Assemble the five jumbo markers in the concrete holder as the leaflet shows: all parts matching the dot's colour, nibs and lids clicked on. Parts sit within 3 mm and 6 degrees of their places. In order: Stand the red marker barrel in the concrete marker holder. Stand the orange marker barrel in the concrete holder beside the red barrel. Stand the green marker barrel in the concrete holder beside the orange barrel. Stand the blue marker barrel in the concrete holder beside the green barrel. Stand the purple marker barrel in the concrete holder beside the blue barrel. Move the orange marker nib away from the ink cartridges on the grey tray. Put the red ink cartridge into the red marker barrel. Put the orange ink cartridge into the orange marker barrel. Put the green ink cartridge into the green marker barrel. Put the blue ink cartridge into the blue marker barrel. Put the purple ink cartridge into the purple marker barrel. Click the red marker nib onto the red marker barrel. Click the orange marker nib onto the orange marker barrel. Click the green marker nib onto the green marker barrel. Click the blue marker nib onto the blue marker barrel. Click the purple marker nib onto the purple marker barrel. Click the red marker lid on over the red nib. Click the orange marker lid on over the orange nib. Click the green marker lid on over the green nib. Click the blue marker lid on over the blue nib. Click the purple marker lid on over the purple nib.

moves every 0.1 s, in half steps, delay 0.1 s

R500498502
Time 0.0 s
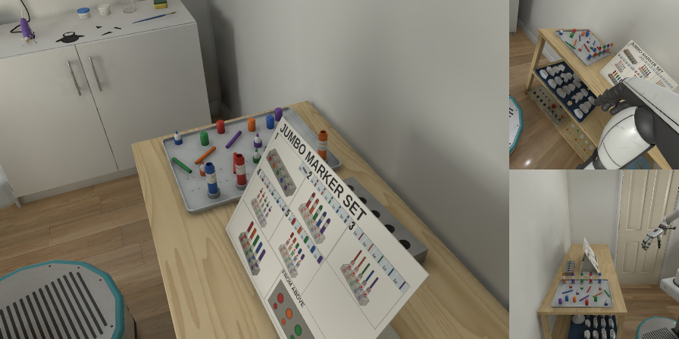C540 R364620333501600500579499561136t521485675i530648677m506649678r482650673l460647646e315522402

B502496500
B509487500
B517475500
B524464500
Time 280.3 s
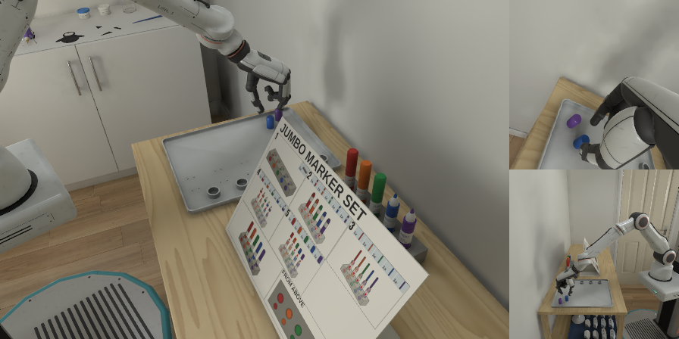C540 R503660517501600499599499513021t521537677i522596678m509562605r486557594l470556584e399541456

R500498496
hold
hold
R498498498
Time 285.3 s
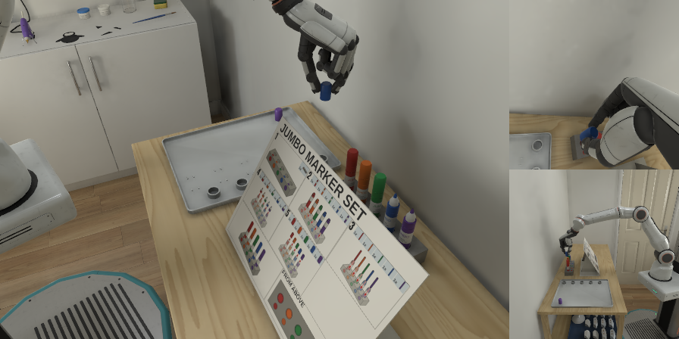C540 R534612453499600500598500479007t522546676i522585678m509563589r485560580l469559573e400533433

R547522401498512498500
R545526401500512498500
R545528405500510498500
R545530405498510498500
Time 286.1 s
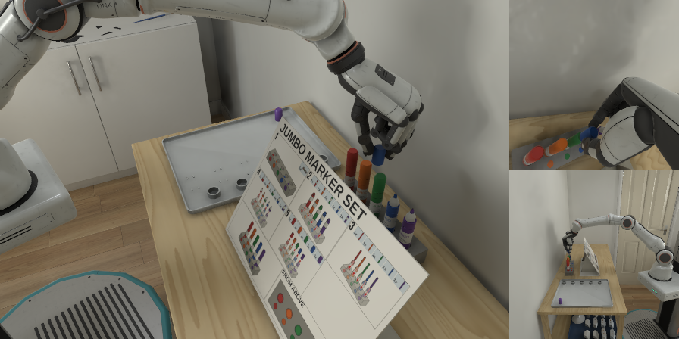C540 R555626411499600500593501464007t522546676i522585678m509563589r485560580l469559573e419550420

R528528440498506498500
R514522467
R505516486
R500508500
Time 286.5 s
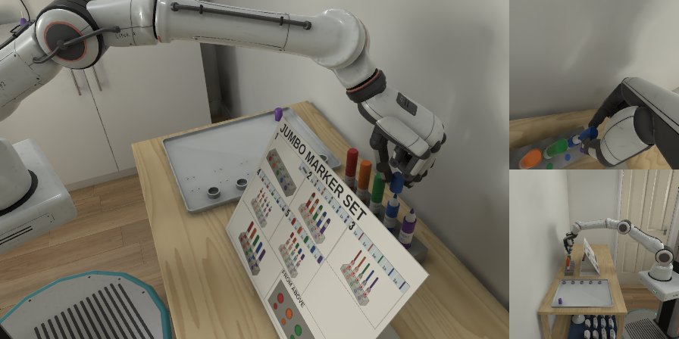C540 R560632400499600500592501461007t522546676i522585678m509563589r485560580l469559573e425560415

hold
hold
R498496500500500498500
hold
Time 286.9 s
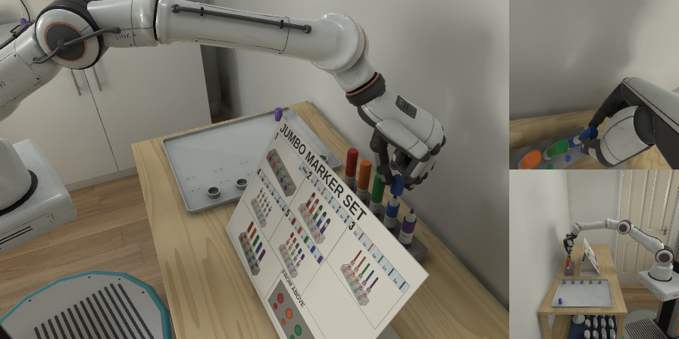C540 R561633400500600499592500461007t522546676i522585678m509563589r485560580l469559573e425560415

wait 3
R496496502
R496496504
hold
hold
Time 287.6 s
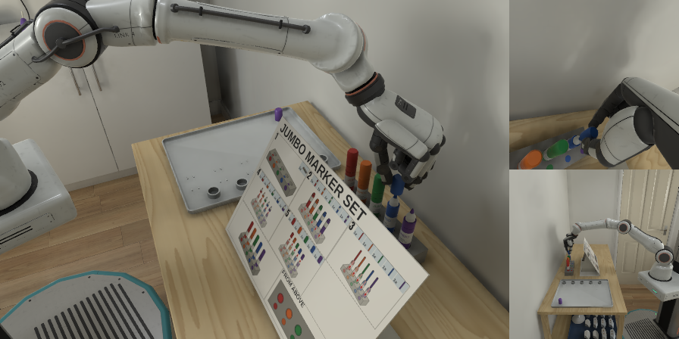C540 R561633400500600499592500461007t522546676i522585678m509563589r485560580l469559573e425559415

hold
R496510502500500498500
R496522502
R498530502500500498500
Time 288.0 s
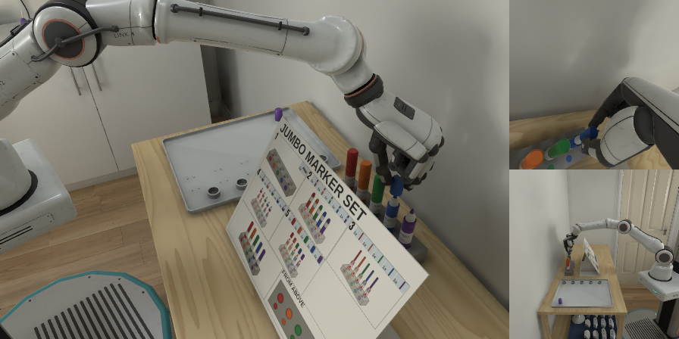C540 R560635400501600500592499461007t522546676i522585678m509563589r485560580l469559573e425559415

R498528502
R496526502
R496522500
R496520500
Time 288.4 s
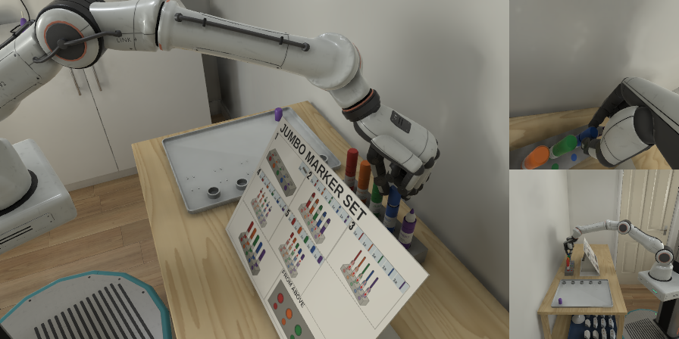C540 R561641401501600500592499461007t522546676i522585678m509563589r485560580l469559573e425560415

R494518500
R494518502
R494514502
R496502500
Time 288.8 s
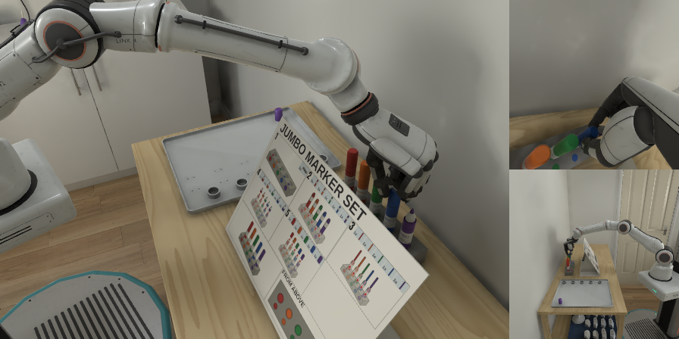C540 R561642400502600499592498461007t522547676i522585678m509563589r485560580l469559573e425560415

R498490500
R498488500
hold
hold
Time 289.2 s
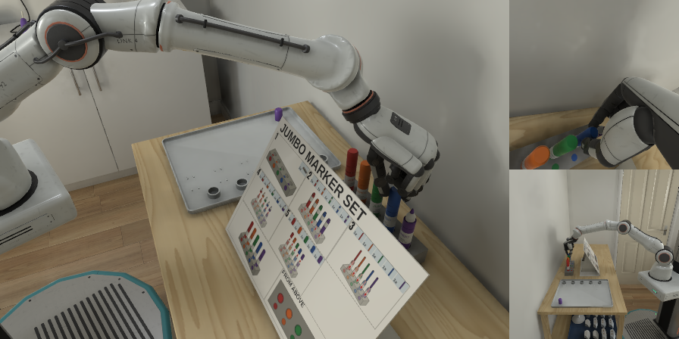C540 R561641400501600500592499461007t522546676i522585678m509563589r485560580l469559573e425560415

hold
hold
R498502500t503526491i505474490r500501499
R498504500t502525492i504476491m500500501r500501500
R496504500t501508498i501492498m500500501r500500499
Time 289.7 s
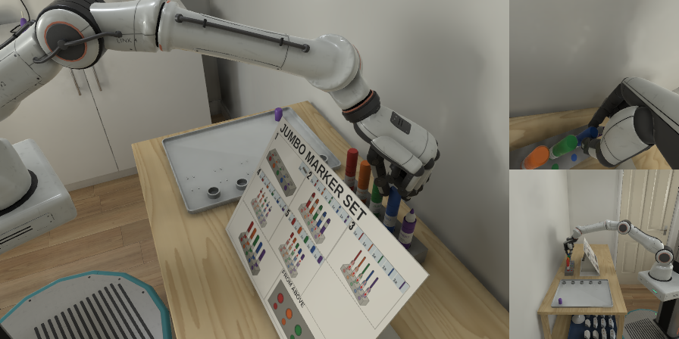C540 R561641400501600500592499461007t522547676i523585678m509563589r486560580l469559573e425560415

Rt500499500i499500500m500500499r500499500
Rt500498500i500501500m500500499
R498498502t500498500i500502500
Rt500498500i500502500
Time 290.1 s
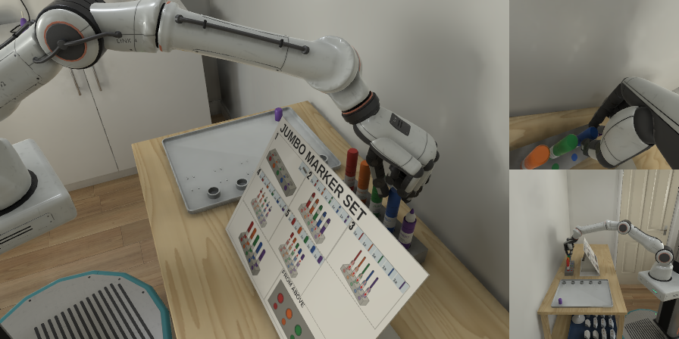C540 R561642400501600500592498461010t521544677i522587678m509563588r486560580l469559573e425560415

Rt500495500i499506500m500500503r500500502l500499502
Rt500494500i499507500m500500506r500497504l500500504
Rm499499511r500498508l500499505
Rm499500507r500499506l501499504
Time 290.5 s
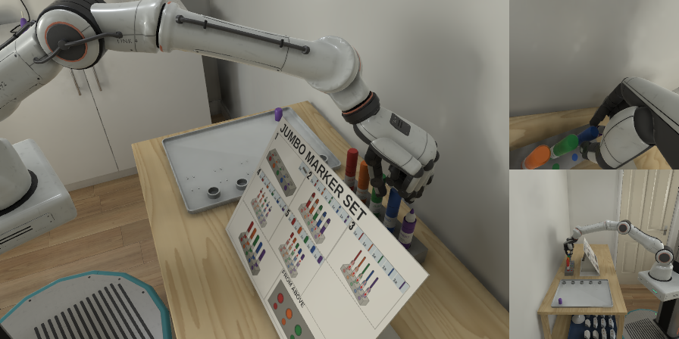C540 R561642401501600500592499461019t521539677i521594678m510563593r486558583l468559576e425560415

Rm500500503r500500504l502496505
Rm500500503r500500503l501497505
Rm500500503r500500503l501498504
Rm500500503r500500503
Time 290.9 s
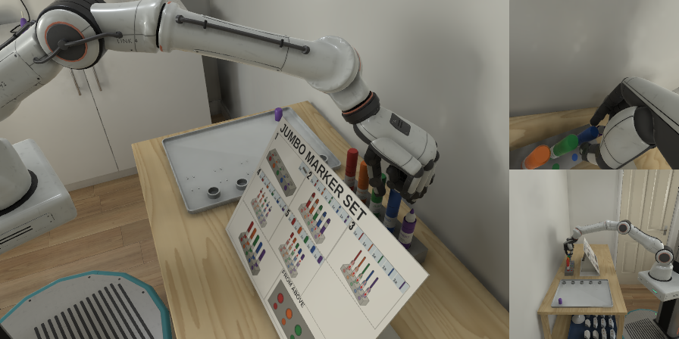C540 R561642401501600500592499461020t521538676i521596678m509562599r486557590l470555582e425560415

Rm500500503r500500503l500500502
Rm500500503r500500503
Rm500500503
R498494500m500500503
R498478500
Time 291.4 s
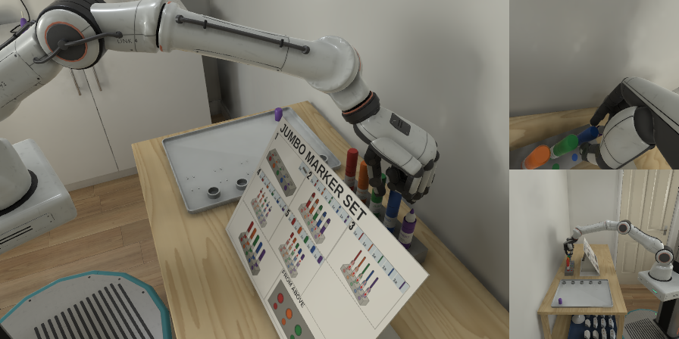C540 R561642401501600500592499461020t521538676i521596678m509562604r486557594l469555584e425560415

R496458504
R489442519500496500500
R481440541500492500500
R471456568500490500500
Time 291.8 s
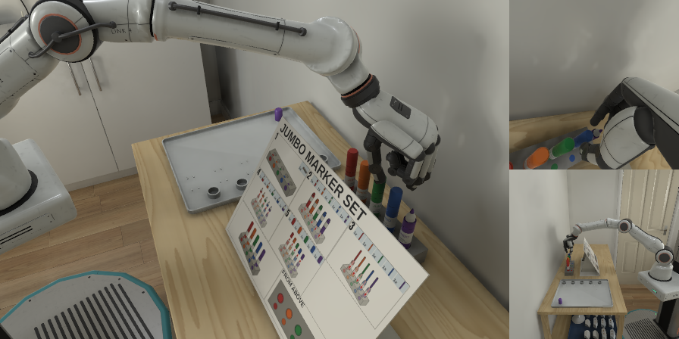C540 R560633403502600500593498463020t521538676i521596678m509562605r486557594l469555584e424557416

R461478591500488500500
R457496601500488502500
R457506599500488502500
R459514599500486502500
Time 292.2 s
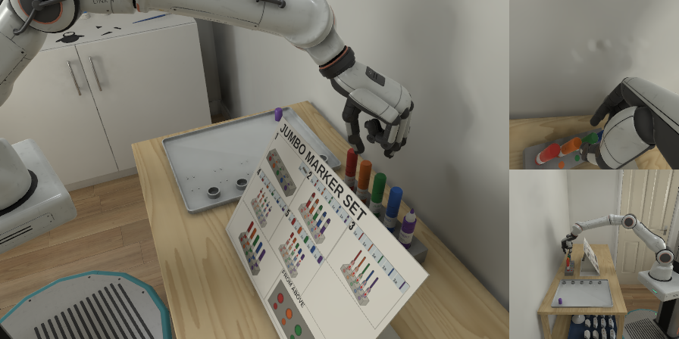C540 R552629423502600499596498471020t521538676i521596678m509562605r486557594l469555584e417547422

R459518597500484502500
R457520597502484502500
R457524597502484500500
R459526599502484500500
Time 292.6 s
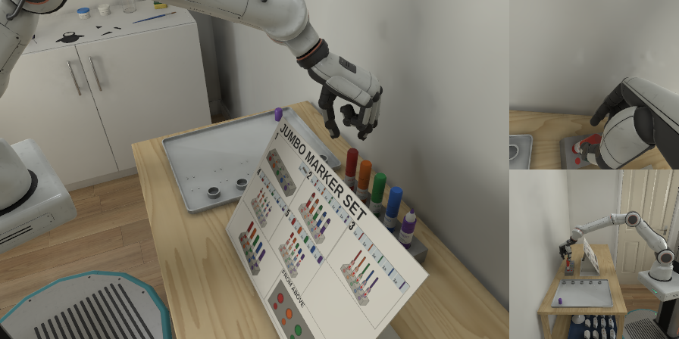C540 R543634444501600499598498482020t521538676i521596678m509562605r486557594l469555584e411542429

R459528595502484502500
R459528593502482502500
R459528593502482502500
R459530595502484500500
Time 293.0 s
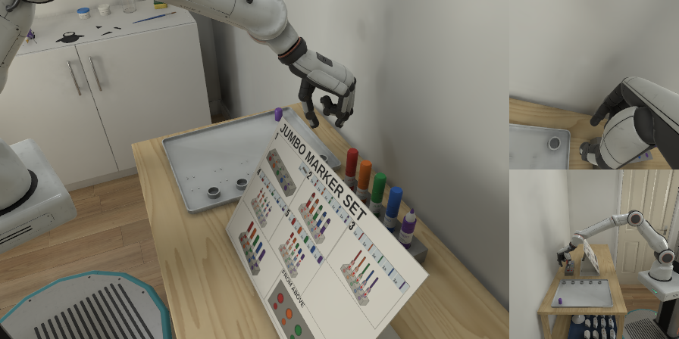C540 R535640465501600499600499495020t521538676i521596678m509562605r486557594l469555584e408540435

R459532597502484500500
R459530595502484500500
R461530593502484502500
R459532595502484502500
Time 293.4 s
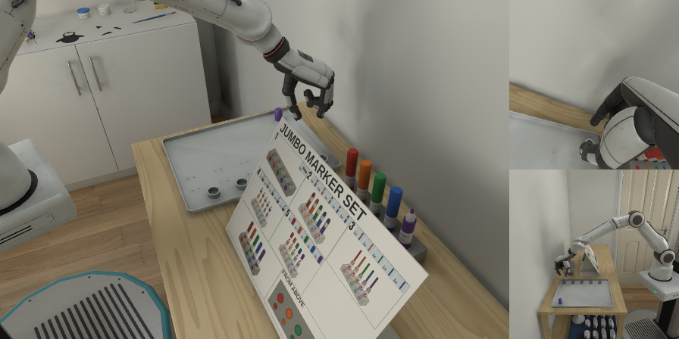C540 R526647486501600499600499507020t521538676i521596678m509562605r486557594l469555584e406540442

R459532595500484500500
R461530593500486500500
R461530593502488500500
R461526591502488500500
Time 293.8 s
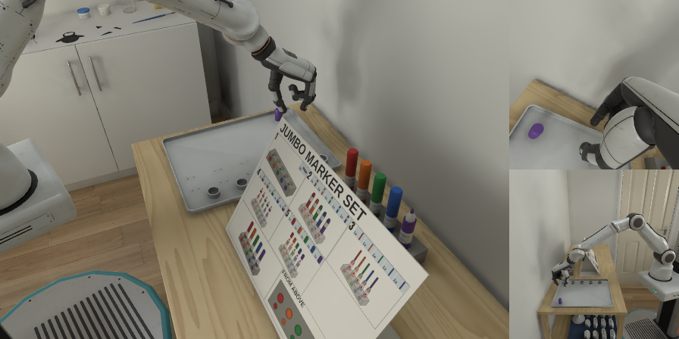C540 R518655507500600499598500518020t521538676i521596678m509562605r486557594l469555584e405543451

R462524587502490500500
R469518572502492500500
R478512551502494500500
R488502525
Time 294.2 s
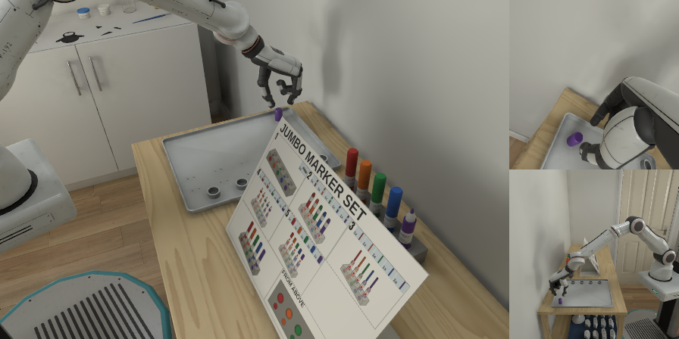C540 R511660525500600499597500525020t521538676i521596678m509562605r486557594l469555584e405547459

hold
hold
hold
hold
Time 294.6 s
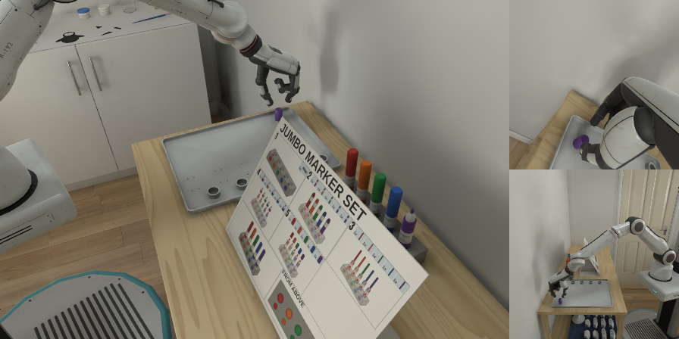C540 R510660527500600500597500526020t521538676i521596678m509562605r486557594l469555584e404548460

hold
R500498496
hold
hold
hold
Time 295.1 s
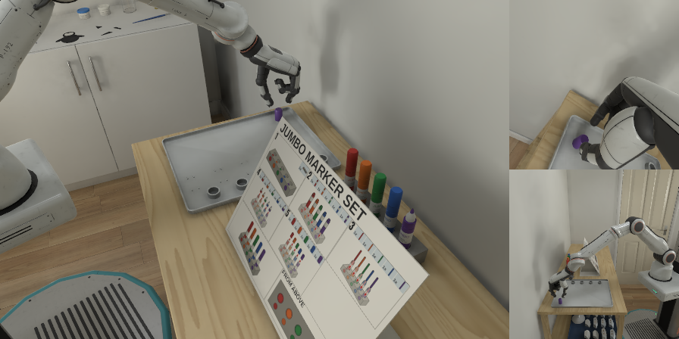C540 R510660526500600500597500526020t521538676i521596678m509562605r486557594l469555584e404548460

R496520496
R493540491
R494546494
R498534498
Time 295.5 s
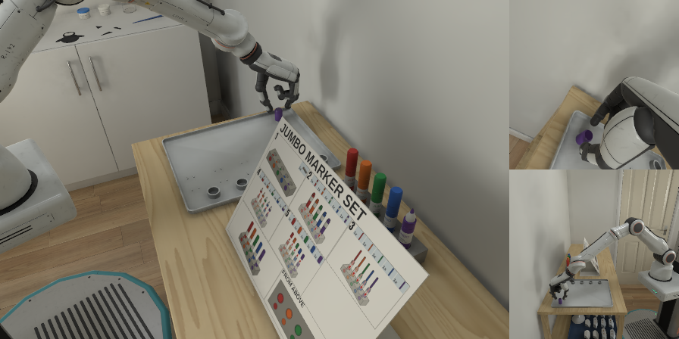C540 R509666526500600500597500526020t521538676i521596678m509562605r486557594l469555584e405549460

R498520498
hold
hold
Rt500502500i500495499
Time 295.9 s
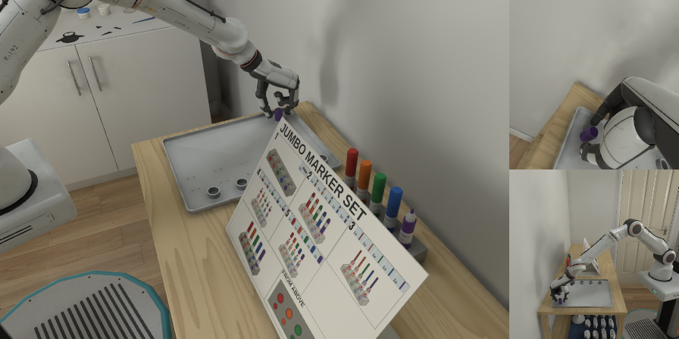C540 R509670525500600500597500526020t521538676i521596678m509562605r486557594l469555584e407551461

Rt500504500i500493499
Rt500504500i500494500
Rt500504500i500496500
Rt500504500i501496500
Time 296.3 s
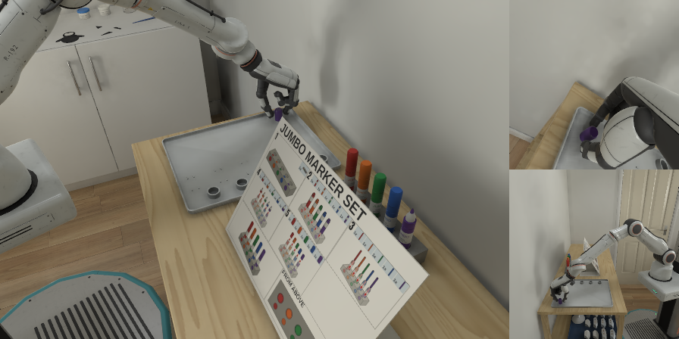C540 R509670525500600500597500526013t521541676i522590678m509562605r486557594l469555584e407551461

Ri501495500
Rt500504500
Rt500502499i500498499
Rt500507498i500494498m500500497r500500497l501501498
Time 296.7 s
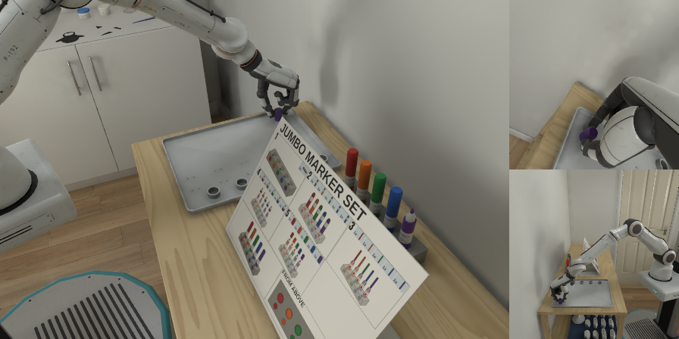C540 R509670525500600500597500526009t522544677i522587679m509562605r486557594l469555584e407551461

Rt501511497i501490497m500499495r500500496l501501496
Rt501511497i502489497r500500496
Rt501512497i502489497m500500495r500500496l501501496
Rm500500495r500500496l501501497
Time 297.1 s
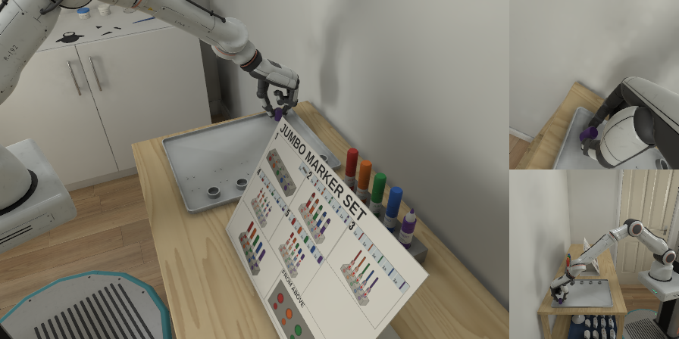C540 R509670525500600500597500526007t522545676i522586678m509561601r486557590l470556581e407551461

Ri501488496r500500496l501501497
Rm500500496r500501496l500501497
R498494500t501514496i502486495m500500496r500501496l500501497
R500478498t501521494i503480493m500500496r500501496l500501497
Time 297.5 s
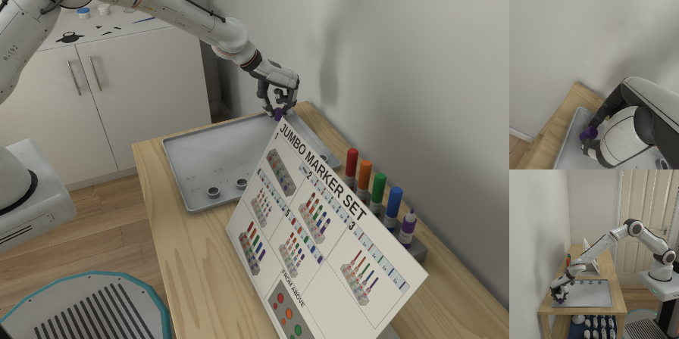C540 R509670525500600500597500526007t522545676i522585678m510562595r486558585l470558576e407551461

R500454498m500501496r499501497l500501497
R500428494500504500500t502522493r499501497
R501410492500506500500i504480493m499501497r499502498l500501498
R505402484500506500500
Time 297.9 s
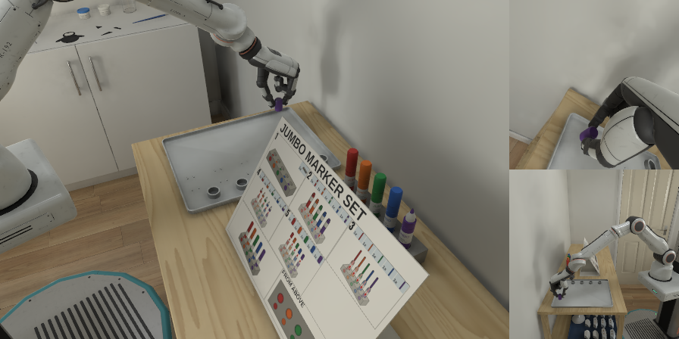C540 R509658525501600500597499524007t522546676i522585678m510563591r486559581l469559573e404547459

R510396477500506500500
R512396467498508502500m500501500r500502499
R517400457498508502500
R522408445500508500500
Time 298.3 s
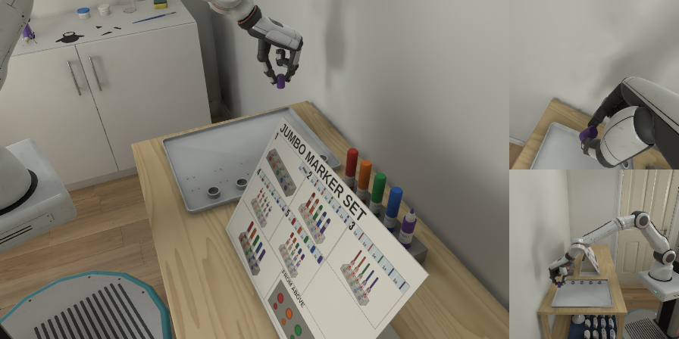C540 R511636520501600500598499519007t522546676i524586678m509564589r486561580l469559572e399540454

R527416436500510500500
R530428424500510500500
R534438416498510500500
R537450410498510500500
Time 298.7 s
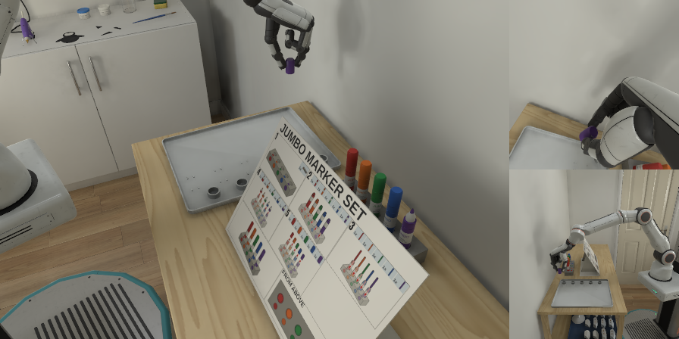C540 R517620505501600501599499512007t522546676i524586678m509564589r486561579l469559572e396535447

R537460404498510500500
R537472402500510500500
R539478403500510500500
R539486403498510500500
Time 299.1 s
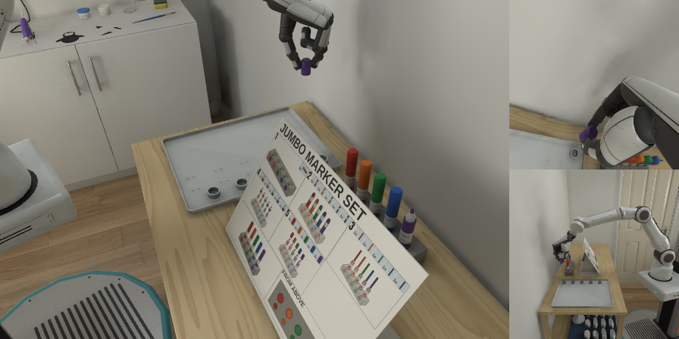C540 R526612484501600500600499504007t522546676i524586678m509564589r486561579l469559572e397533440

R539494401498512498500
R540500397500512498500
R537502398500510498500
R537508402498510498500
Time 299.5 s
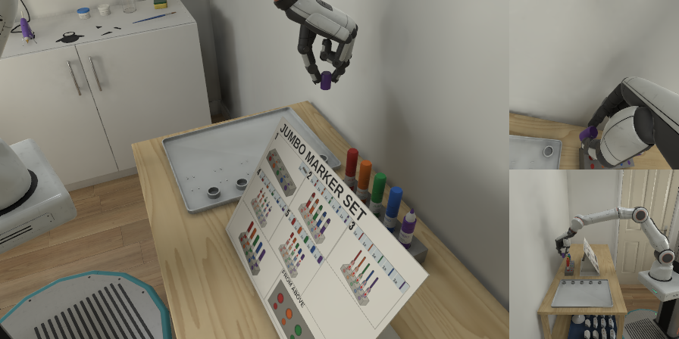C540 R535611463501600500600499497007t522546676i524586678m509564589r486561579l469559572e401534434

R537512404498510498500
R537514402498510498500
R539518401498510498500
R539520401500512498500
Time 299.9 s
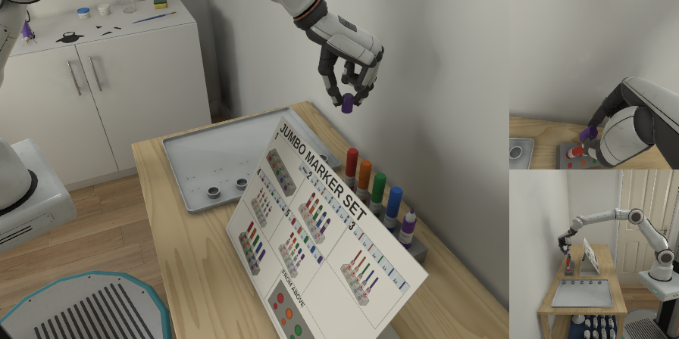C540 R544614441502600500599498489007t522546676i524586678m509564589r486561579l469559572e406538428

R537522404500510498500
R535524404498510498500
R535526406498510498500t503521494i502479493
R537528406498508498500
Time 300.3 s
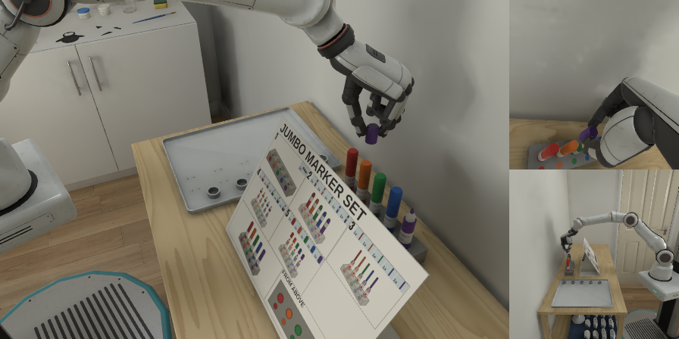C540 R552620420502600500598498482007t522546676i524586678m509564589r486561579l469559572e414544421

R537530404498508498500
R535532406498508498500
R534530412498506496500
R530526424500506496500
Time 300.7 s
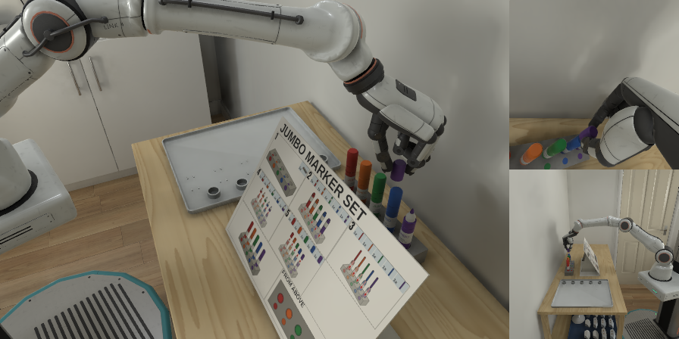C540 R561627400502600499597498476007t523547676i522586678m509564589r486561579l469559572e422556414

R522522441
R512518469498502498500
R503516490
Rt501519493i504478492
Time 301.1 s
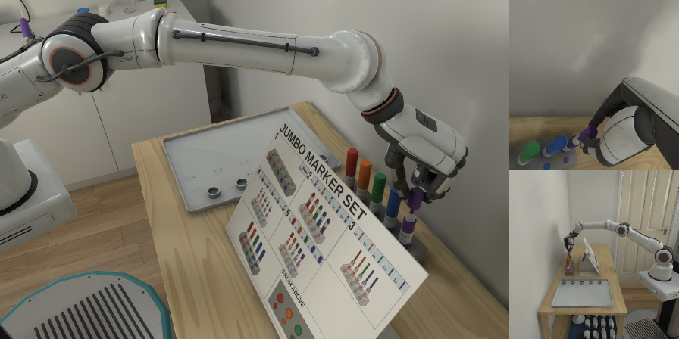C540 R566633389502600499597498474007t523547676i522586678m509564589r486561579l469559572e428567408

R498500502
hold
hold
hold
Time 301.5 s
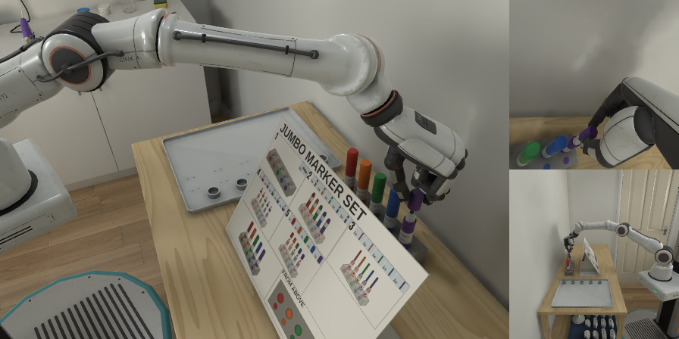C540 R566633389503600499596497474007t523546676i523586678m509564589r486561579l469559572e428567408

hold
R496496502
hold
R496496502t500520494
R496496502
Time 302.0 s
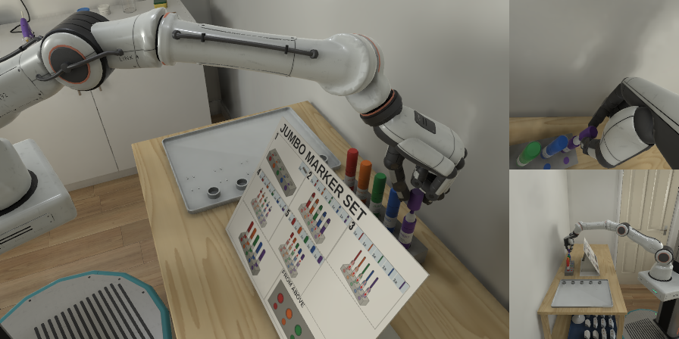C540 R566633389503600499596497474007t523546676i523586678m509564589r486561579l469559572e428566408

hold
hold
R498510500
R498522500
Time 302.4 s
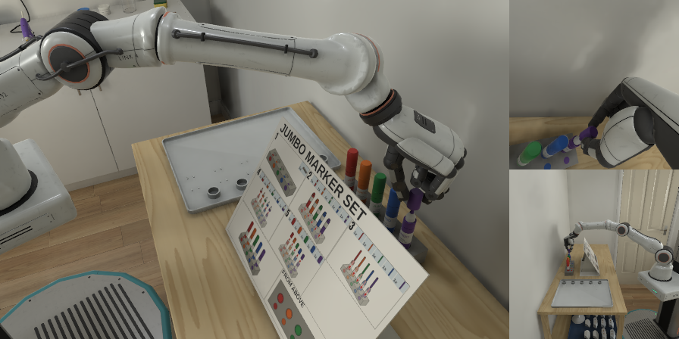C540 R565633389503600499597497474007t523546676i523586678m509564589r486561579l469559572e428566408

R496530502
R496526502
R496524502
R496522500
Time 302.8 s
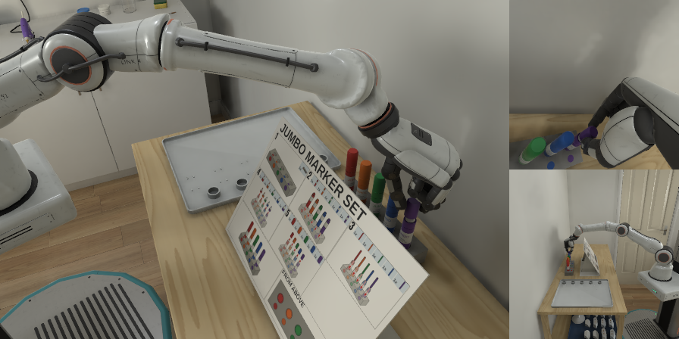C540 R565640389503600499596497474007t523546676i523586678m509564589r486561579l469559572e428567408

R496520500
R494516500
R494518502
R494514502500500500500
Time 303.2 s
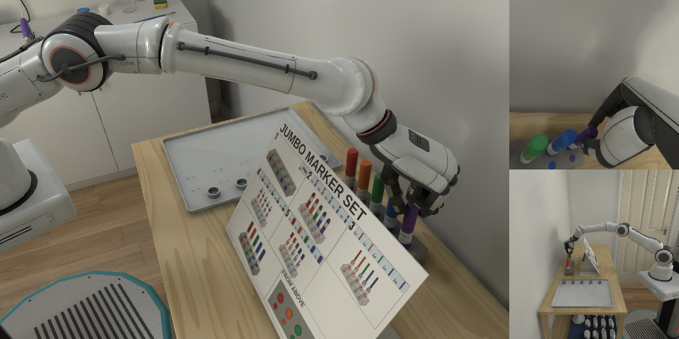C540 R565642389504600499596496474007t522546676i523586678m509564589r486561579l469559572e428567408

R496500500
R498488500
R500488500
R498488500
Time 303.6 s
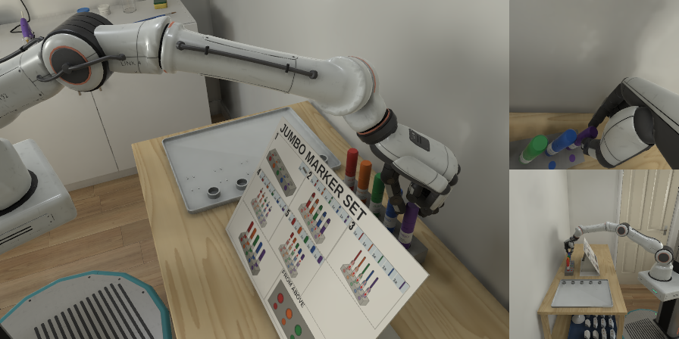C540 R565641389503600499596496474007t522546676i523585678m509564589r486561579l469559572e428567408

hold
hold
hold
R498502502t501525492i504475490
R498506502t501523492i503476491
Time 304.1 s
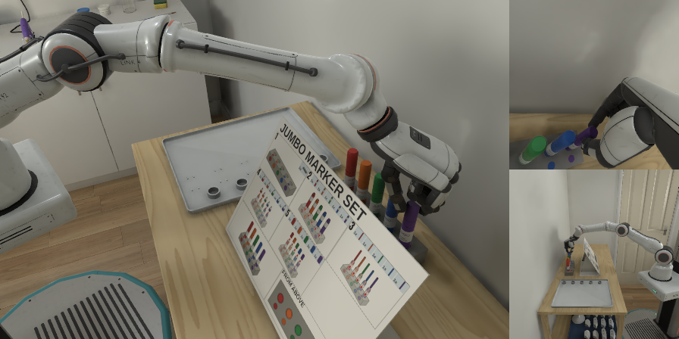C540 R565641389503600499597496474007t522546676i523585678m509564589r486561579l469559572e428566408

Rt500508498i501492498
Rt500499500i500501500
Rt500498500i500501500
Rt500498500i500501500
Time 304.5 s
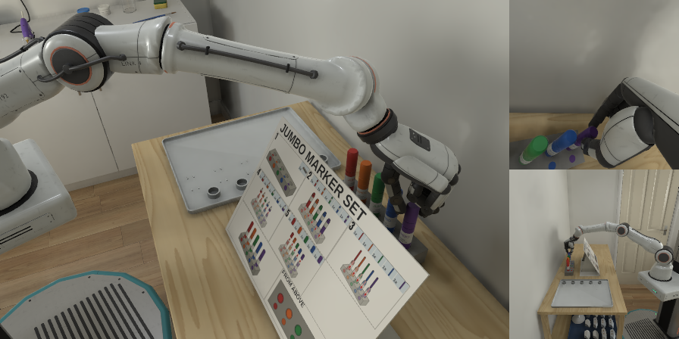C540 R566642389503600498597496474009t522545676i522587678m509564589r486561579l469559572e428567408

Rt500498500i500502500
Rt500495500i500506500m500499502r500499502l500499502
Rt500494500i500507500m500501505
Rt499496500i499506500m500498509r500497508l501497507
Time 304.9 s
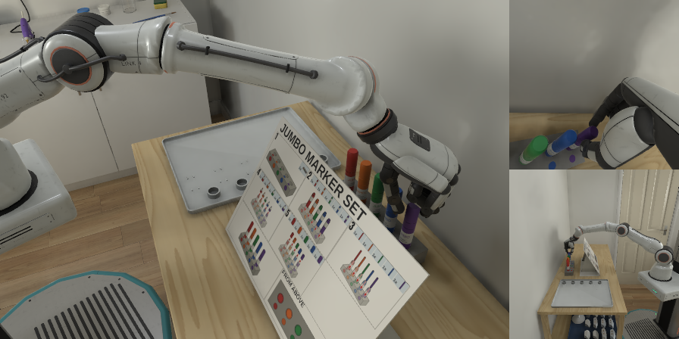C540 R566642389503600499597496474016t522541676i522591678m509563591r486560581l469559573e428567408

Rm500499505r500498505l501498504
Rm500498509r500496506l501498508
Rt500499500m500500508r500497505
Rl501499505
